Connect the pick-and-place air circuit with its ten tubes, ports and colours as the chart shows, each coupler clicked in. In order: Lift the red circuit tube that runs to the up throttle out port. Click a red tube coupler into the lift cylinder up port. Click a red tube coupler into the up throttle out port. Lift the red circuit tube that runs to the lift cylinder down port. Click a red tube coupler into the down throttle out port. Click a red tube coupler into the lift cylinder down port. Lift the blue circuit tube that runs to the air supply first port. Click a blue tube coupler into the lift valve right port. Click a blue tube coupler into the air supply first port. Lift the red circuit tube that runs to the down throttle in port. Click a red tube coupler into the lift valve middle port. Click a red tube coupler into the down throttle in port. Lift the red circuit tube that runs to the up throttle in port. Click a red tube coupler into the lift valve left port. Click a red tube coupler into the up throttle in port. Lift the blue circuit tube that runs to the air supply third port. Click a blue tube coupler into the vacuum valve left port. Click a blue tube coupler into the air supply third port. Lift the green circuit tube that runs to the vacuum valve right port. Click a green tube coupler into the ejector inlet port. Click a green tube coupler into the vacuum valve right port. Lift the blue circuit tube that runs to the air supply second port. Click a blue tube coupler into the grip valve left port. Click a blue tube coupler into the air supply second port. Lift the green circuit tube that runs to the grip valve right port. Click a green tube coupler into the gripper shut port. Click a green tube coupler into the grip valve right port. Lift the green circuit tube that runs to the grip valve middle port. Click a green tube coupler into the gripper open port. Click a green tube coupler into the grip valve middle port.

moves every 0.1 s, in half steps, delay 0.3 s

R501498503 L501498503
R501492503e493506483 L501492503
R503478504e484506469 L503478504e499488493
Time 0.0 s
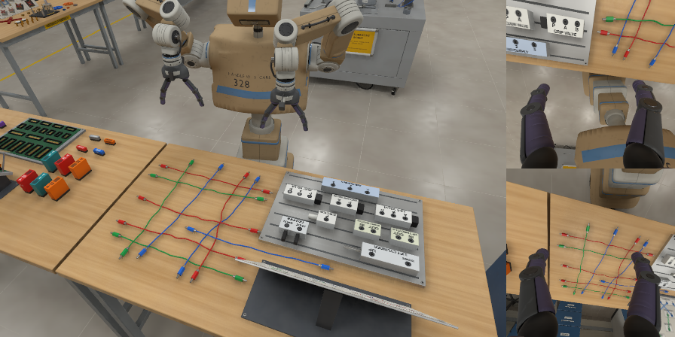C543 R428643497500600500599500484126t500426646i500574647e399571545 L519653469500600500401500516126t500575646i500426647e565576502

R503462504e489488474 L501462503e499478488
R502454501e498468486 L502454501e498470490
R502456501e504460493 L504456502e497470489
R503466504e503468495 L503468504e497480487
Le497496487
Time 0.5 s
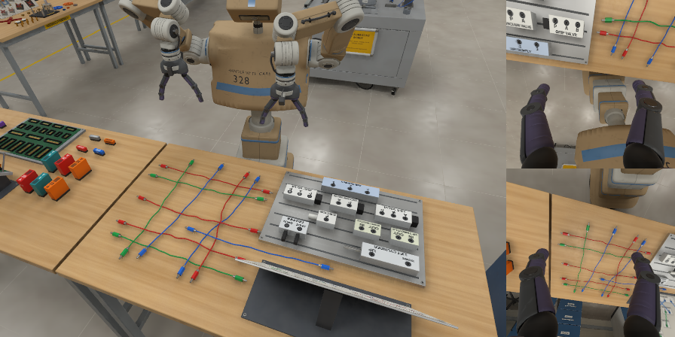C543 R428636497500600500599500484126t500426646i500574647e396568542 L519647469500600500401500516126t500575646i500426647e565571501

hold
hold
hold
R501496503
hold
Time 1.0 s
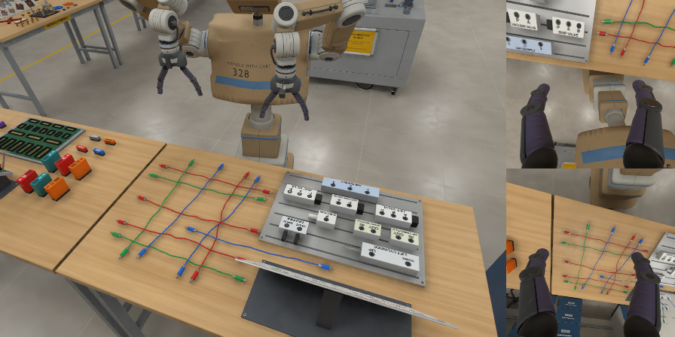C543 R428633497500600500599500484126t500426646i500574647e396564541 L519643469500600500401500516126t500575646i500426647e566569499

hold
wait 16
R512504504t500505500i500494500
R522514505t500512500i500488500e509498496
R531538505500498500500t500511500i500489500e510498494
R538562506t500509499i500490499e506508483
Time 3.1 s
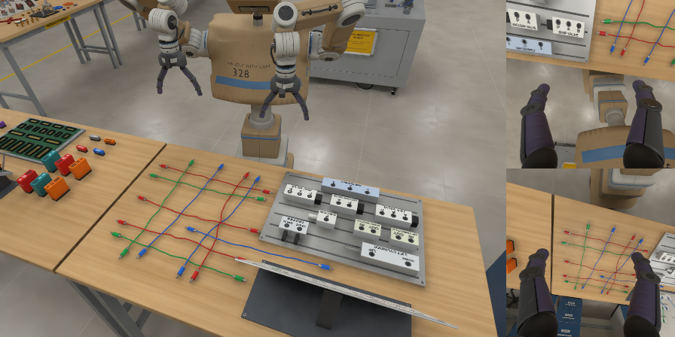C543 R429633497500600500599500484126t500426646i500573647e397564541 L519643469500600500401500516126t500575646i500426647e566569499

R541580508500498500500t500507500i500489500e503522463
R544588507498498499500t500506500i500489500e503534450
R546590508499496497500t500506500i500488500e505544442
R543588509t500506500i500489497e511548438
R543588509498498499500t500507500i500489493
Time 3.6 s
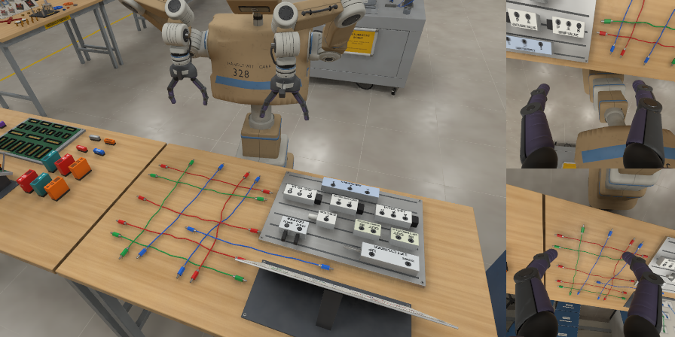C543 R437648498499600501599501485097t500442646i500555647e399567534 L519643469500600500401500516126t500575646i500426647e565569499

R543588509498498499500t500508500i500487485
R541588508t500508498i500488487
R540590505498496499500t500508494i500489491
R536588505t500508491i500490497
R535586507t500510488i500494499e538558457
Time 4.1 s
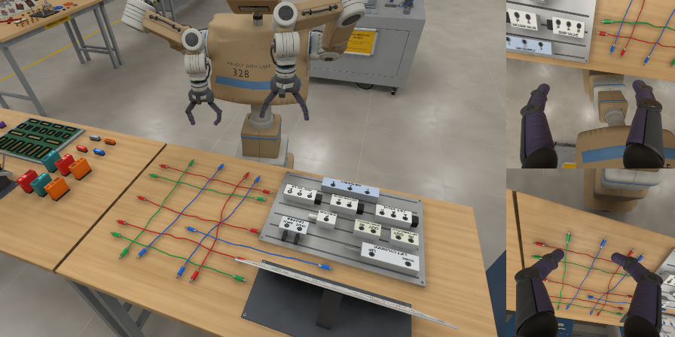C543 R449673499499600501599501488065t500453646i500535636e405580518 L519643469500600500401500516126t500575646i500426647e566569499

R526578507498498499500t500511490i500495500e533554465
R516564504t500509493i500496500e522548475
R505538503t500507497e507530486
Rt500505499
Rt500505500
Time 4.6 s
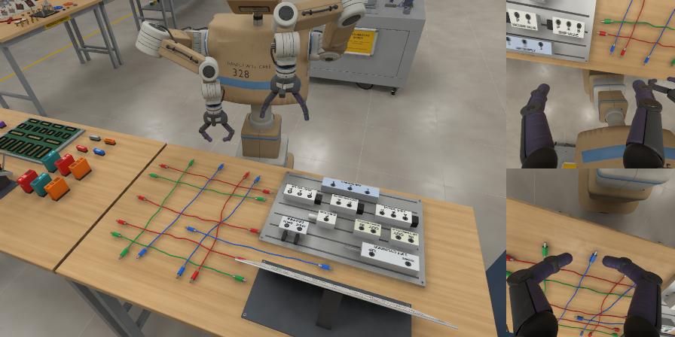C543 R457695500499600500599501490038t500469632i500523631e415595507 L519643469500600500401500516126t500575646i500426647e566569499

Rt500505499i500498499 L501498503
Rt500506499i500495498
Rt500499500i500499500
Rt500500501i500502501
R501496503
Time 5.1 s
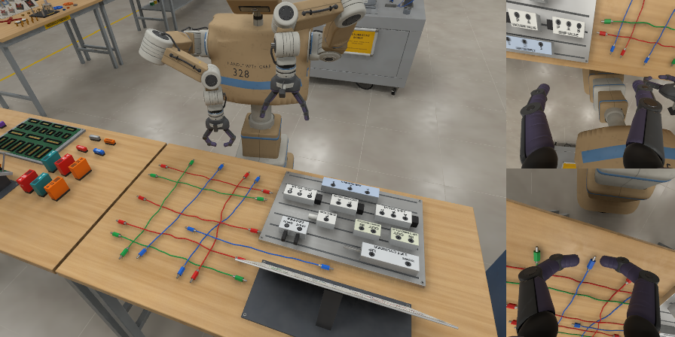C543 R457699500500600500600500490026t500478629i500520630e415596507 L519643469500600500401500516126t500575646i500426647e566569499

hold
R501496503
hold
hold
B502503500
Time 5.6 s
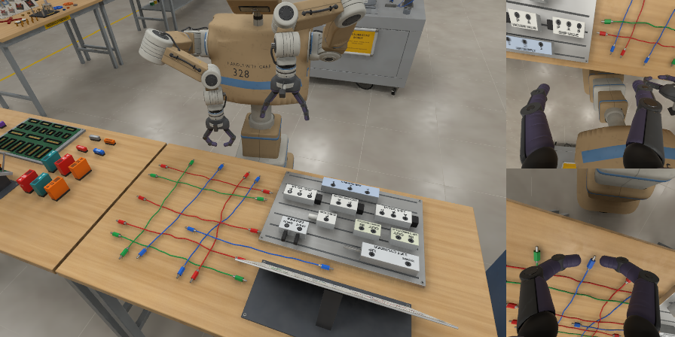C543 R457698500500600500600500490026t500478630i500521631e415595507 L519643469500600500401500516126t500575646i500426647e566569499

B508512499
B517524498
B525535498
B530543498
B533547497
B531544497
